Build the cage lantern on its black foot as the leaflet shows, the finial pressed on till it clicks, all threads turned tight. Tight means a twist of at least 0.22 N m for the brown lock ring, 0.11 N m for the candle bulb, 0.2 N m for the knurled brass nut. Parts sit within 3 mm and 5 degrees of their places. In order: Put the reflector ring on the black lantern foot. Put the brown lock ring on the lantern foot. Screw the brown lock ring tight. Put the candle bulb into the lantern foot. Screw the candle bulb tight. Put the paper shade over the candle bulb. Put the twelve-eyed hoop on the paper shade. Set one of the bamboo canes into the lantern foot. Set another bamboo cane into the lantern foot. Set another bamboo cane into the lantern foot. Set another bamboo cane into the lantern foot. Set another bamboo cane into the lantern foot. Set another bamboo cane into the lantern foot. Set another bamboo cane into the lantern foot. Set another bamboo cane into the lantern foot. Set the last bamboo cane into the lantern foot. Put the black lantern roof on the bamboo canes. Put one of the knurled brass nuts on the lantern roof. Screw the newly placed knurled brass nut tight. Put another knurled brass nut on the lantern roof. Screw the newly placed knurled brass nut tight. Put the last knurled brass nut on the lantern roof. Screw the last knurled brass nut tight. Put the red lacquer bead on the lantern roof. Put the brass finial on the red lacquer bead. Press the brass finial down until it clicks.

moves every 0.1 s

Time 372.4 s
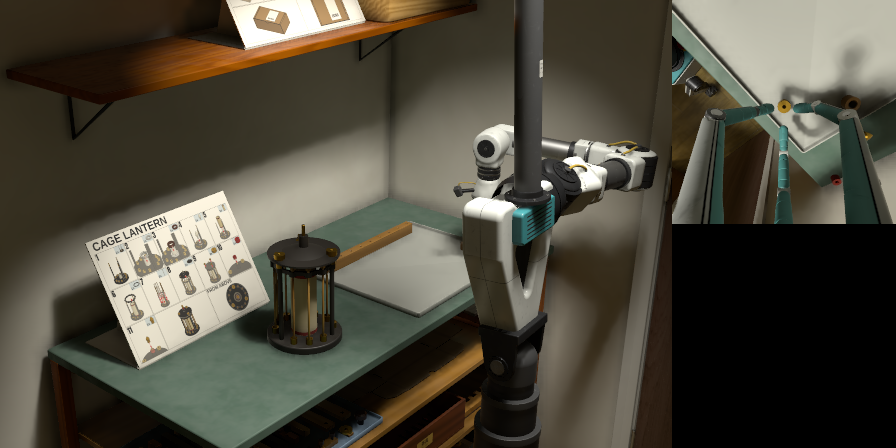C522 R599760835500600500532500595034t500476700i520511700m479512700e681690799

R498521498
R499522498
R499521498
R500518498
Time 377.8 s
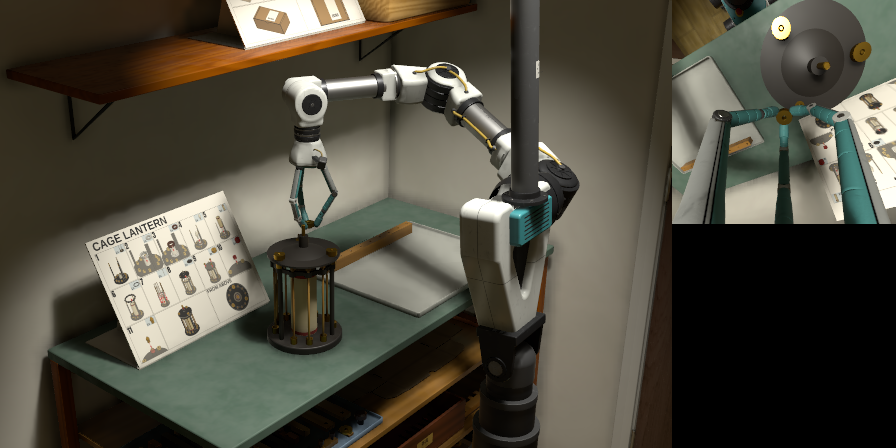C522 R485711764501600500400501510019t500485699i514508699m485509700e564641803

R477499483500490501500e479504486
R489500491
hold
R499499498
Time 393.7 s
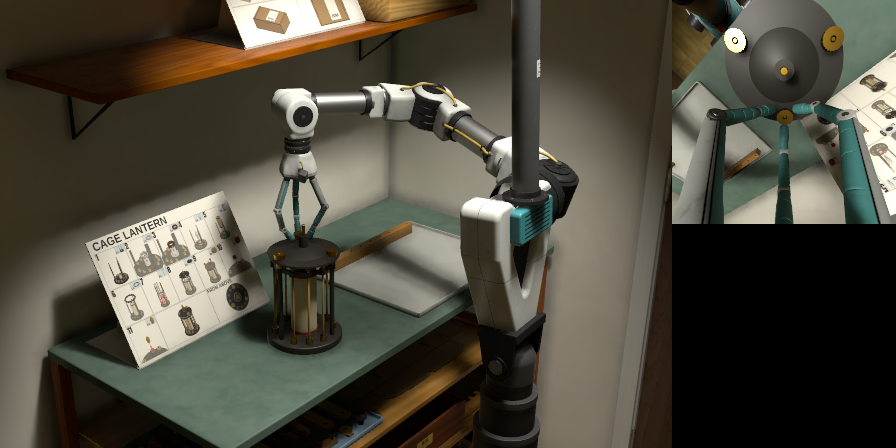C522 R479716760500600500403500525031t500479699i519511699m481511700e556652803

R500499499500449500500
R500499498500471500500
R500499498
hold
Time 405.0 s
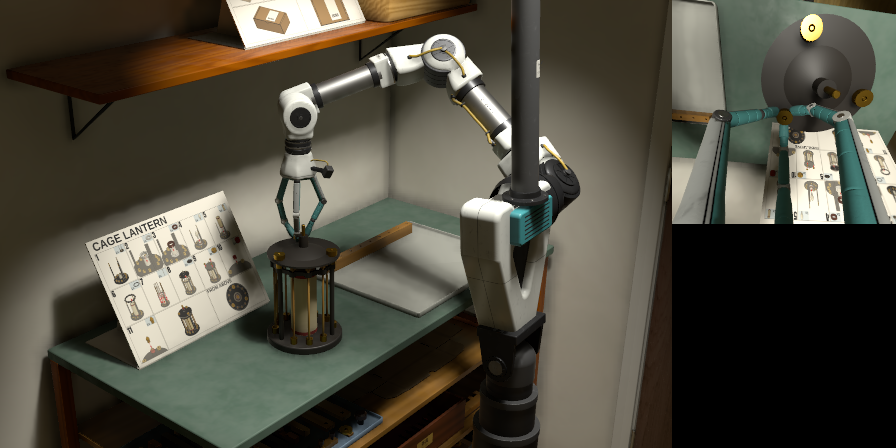C522 R479716760500600500410500457018t500486699i514508699m486508699e562621787

hold
R500498499500493500500t500504499i492498498m509496497
R500498499500483500500t500500499i500501500m500500501
R500499499500463500500t500499500i501501500m499501500
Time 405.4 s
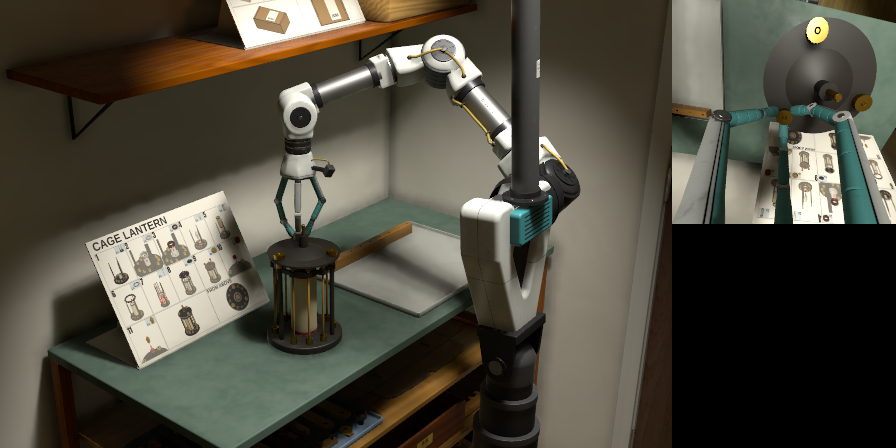C522 R479716760500600500415500447021t500484699i515509700m484508700e562622788

R500499498500444500500t500499500i501501500m499501500
R500499498500430500500t500499500i502500500m499502499
R500499498501424500500t500498500i503501500m498502500
R500499499501422500500t500496500i504502500m497502500e497520513
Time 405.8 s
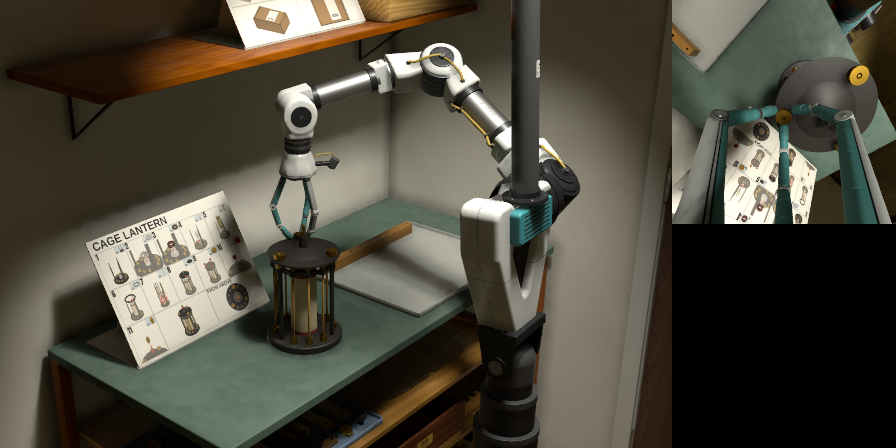C522 R479716760500600500475500403026t500481699i517510700m482510700e561627792

R500499499501422500500m498501500
R501499499500422500500
R501499498500422500500
R501499499500421500500t500499500e498519511
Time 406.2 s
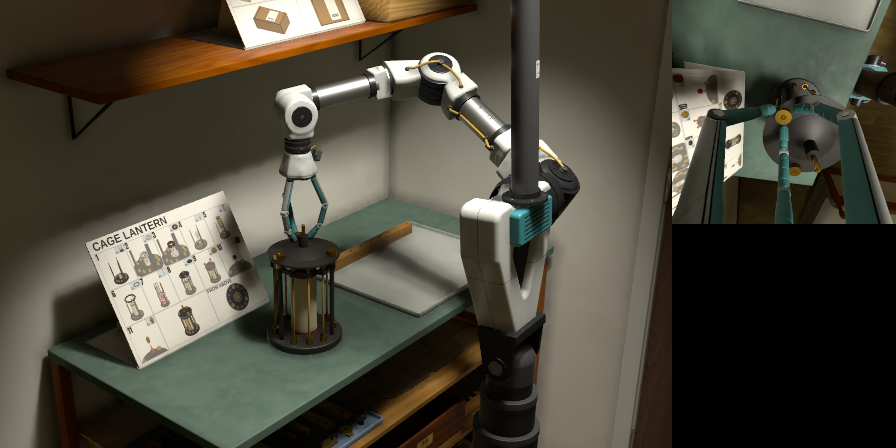C522 R479716760500600500550500413031t500479699i519511700m481511700e560634796

R500499499500421500500
R500499498500421500500
R500500498500422500500
R500499499500422500500e498514506
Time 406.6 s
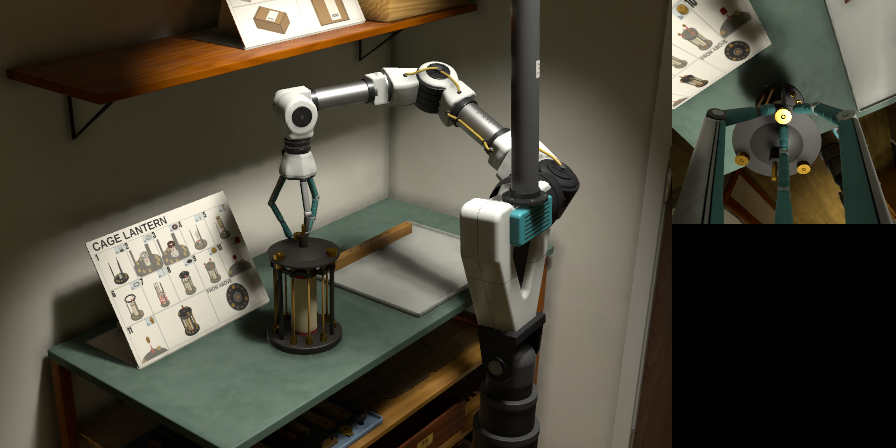C522 R479716760500600499599500485031t500478699i519511700m481511700e559640799

R500499499500422501500
R501499498500421501500
R500499498500421501500
R500499499501421500500
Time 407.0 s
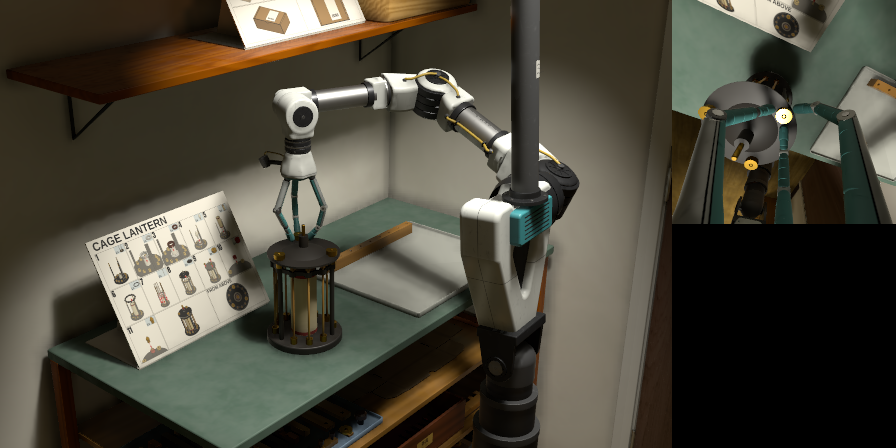C522 R479716760500600499574501567031t500478699i519511700m481511700e559644801

R500499499501422500500e497512503
R500499498501422500500
R501499498500421500500
R501499498500421500500
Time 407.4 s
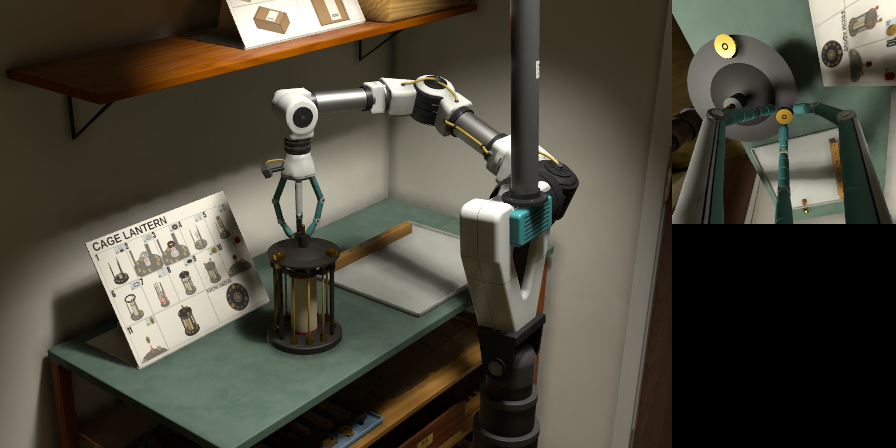C522 R479716760500600500483500599031t500478699i519511700m481511700e557648802

R500499499500421500500
R500499499500422500500e498509502
R499499500500422500500
R500499499500421500500
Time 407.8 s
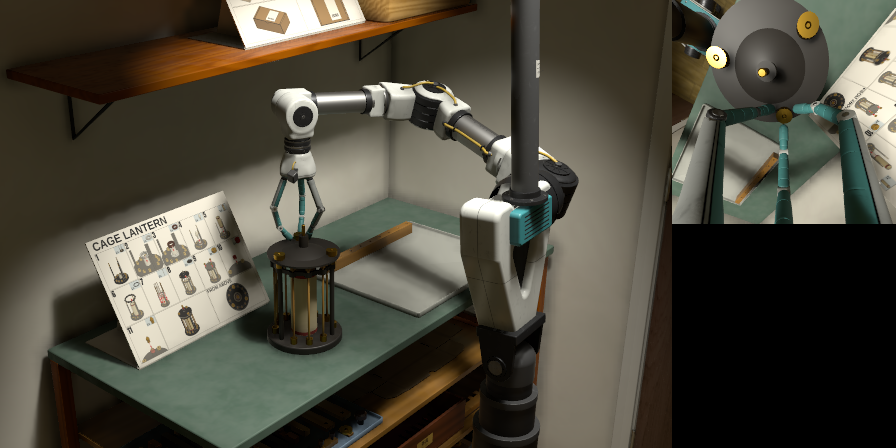C522 R479716760500600500419500559031t500478699i519511700m481511700e557651803

R499500499500425500500
R499499499501446500500
R500499499501470500500
hold
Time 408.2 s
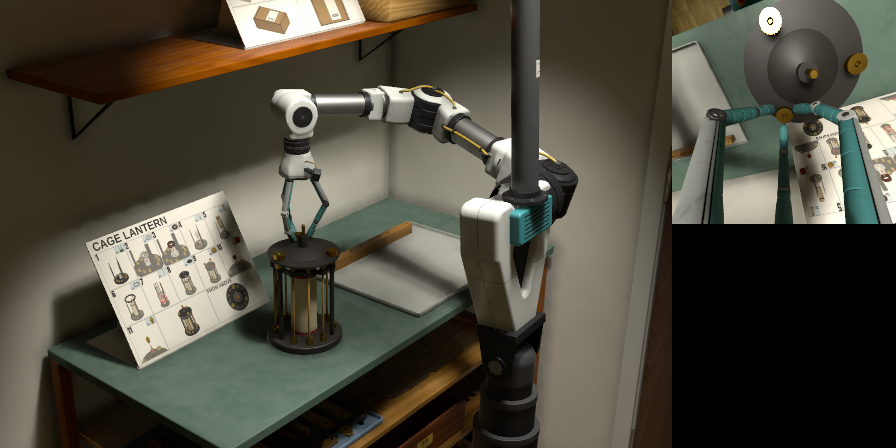C522 R479716760500600500400500494031t500478699i519511700m481511700e556654803

hold
hold
hold
Rt500504500i495497500m505498500
hold
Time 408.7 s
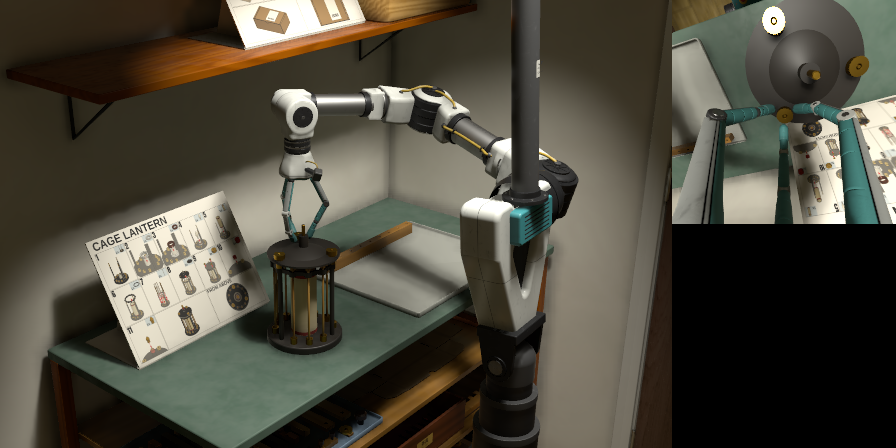C522 R479716760500600500400500493029t500479699i518511700m482510700e556654803

Rt500504500i495497500m505497500
R500499498t500504501i499499500m505497500
Rt500504500m505497500
Rt500501500i497498499m502499499
Rt500510496i484491494m513492494
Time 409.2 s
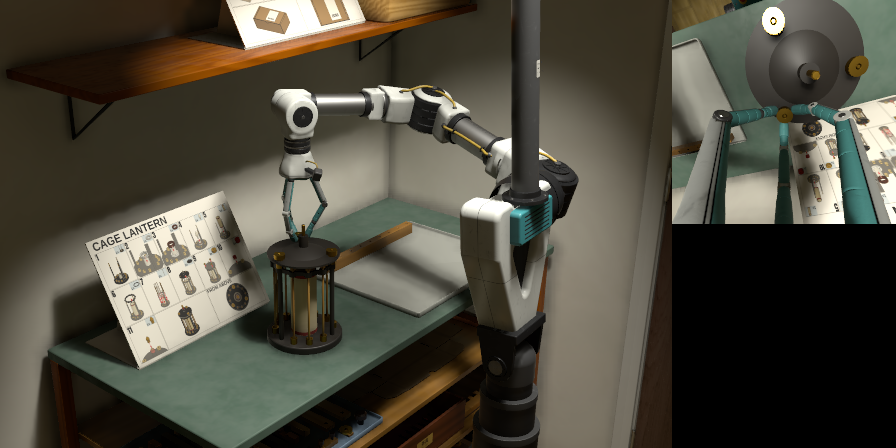C522 R479716760500600500400500493020t500483700i516509700m487508700e556654803

Rt500517493i475486489m523487489
R500499499500513500500t500518493i475485489m524487489
R501499499500535500500t500518493i475485489
R501498499500556500500i474485489m524488490e502494499
